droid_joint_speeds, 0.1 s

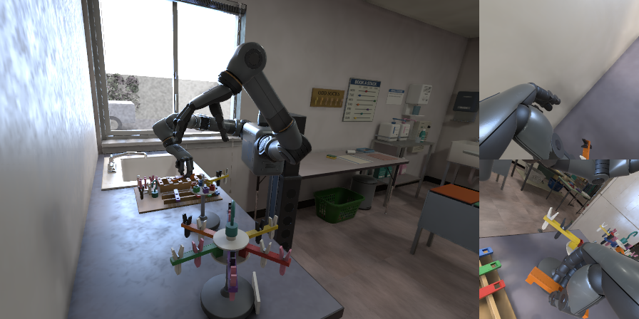R joints 100 14 -69 64 131 -78 -63, 475 211 167, -4 4 -100, -66 75 5, 12, tips 16 33 123, 25 62 125, 6 62 124, -13 42 57. L joints 30 100 18 74 94 -101 -5, 441 606 415, 0 0 -100, -100 0 0, 96, tips 17 13 122, 29 -106 123, 6 -107 125, -18 -107 121. Torso joints 605. Base. Camera 503 1210 535, -25 -93 -28, -97 25 6

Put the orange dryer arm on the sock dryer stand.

[0.25, 0.11, -0.19, 0.35, -0.25, 0.83, 1.24, 1.00, 0.000, 0.000, 0.000, 0.000, 0.000, 0.000, 0.000, 0.000, 0.000, 0.000, 0.000, 0.000, 0.00, 0.00, 0.00, 0.00, 0.00, 0.00, 0.00, 0.00, 0.000, 0.000, 0.000, 0.000, 0.000, 0.000, 0.000, 0.000, 0.000, 0.000, 0.000, 0.000, 0.001, 0.000, 0.000, 0.00]
